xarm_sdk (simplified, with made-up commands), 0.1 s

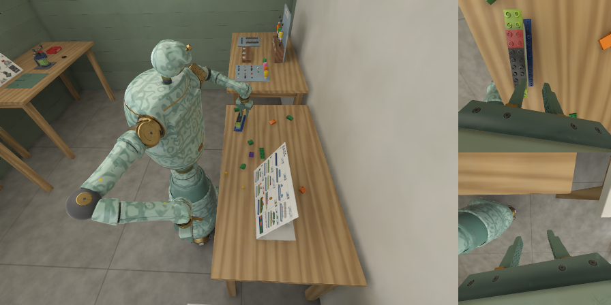R 283 -432 178, 0 -1 -100, 48 -88 1, 50. L 259 486 114, 1 0 -100, 99 -14 1, 33. Base. Camera 582 -706 1087, -24 62 -74, 95 32 -3
right.set_servo_cartesian([282.5, -432.2, 177.6, 179.6, -0.1, 28.4])
right.set_gripper_position(386)
left.set_servo_cartesian([259.5, 485.6, 113.6, 179.4, 0.1, 82.0])
left.set_gripper_position(254)
base.move(0.0, 0.0, 0.0)

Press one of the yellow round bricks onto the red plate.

right.set_servo_cartesian([282.5, -432.3, 177.6, 179.6, -0.1, 28.4])
left.set_servo_cartesian([286.3, 423.1, 111.2, 179.5, 0.1, 71.5])
base.move(-0.1, 0.0, 0.0)
